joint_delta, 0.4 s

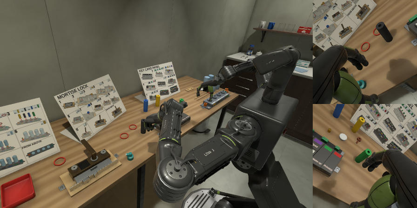R joints 126 56 -109 137 75 -77 83, 389 -176 207, -1 1 -100, 100 0 -1, 75, tips 15 2 124, 23 92 126, 6 92 125, -10 40 66, -21 39 59. L joints 93 85 -84 138 68 -74 56, 379 294 164, 0 -1 -100, -100 1 0, 60, tips 15 -9 124, 23 -85 125, 6 -84 125, -10 -40 66, -21 -40 59. Torso joints 362. Base. Camera -62 779 703, 59 -64 -50, -71 -70 7

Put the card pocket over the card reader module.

R536608512512543477393501t500499500i500500500m500500500r500500499l500500499 L500500500500499500500501t500500500i500500500m500500500r500500500l500500500 B500500500
